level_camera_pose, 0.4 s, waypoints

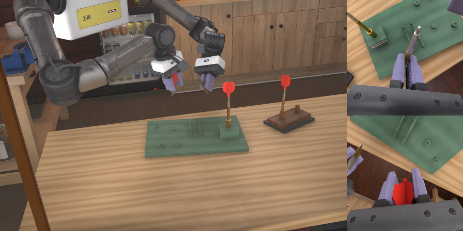R -26 454 1109, 19 98 9, -71 20 -67, 26. L 85 488 1155, -21 70 -69, -83 25 50, 7. Base. Camera 620, -3 46 89, 100 6 0
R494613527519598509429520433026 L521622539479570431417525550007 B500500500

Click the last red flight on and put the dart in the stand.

R508603531536592517431539439023 L521622539479570431417525550000
